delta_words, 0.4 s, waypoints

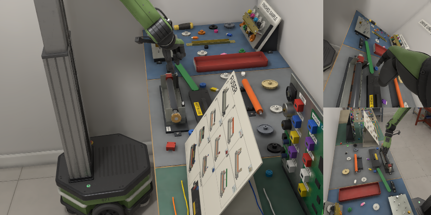R 8 695 1388, 14 99 3, 33 -7 94, 27, tips 15 18 124, 15 76 125, 7 44 74, -10 40 66. Base. Camera 843, -3 53 85, 100 6 0

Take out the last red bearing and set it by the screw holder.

R right 1 down 3 away 58 tipnear 6 ccw 6 tipright 6 close 1t500501500i500499500m500500500r500500500 B500500500
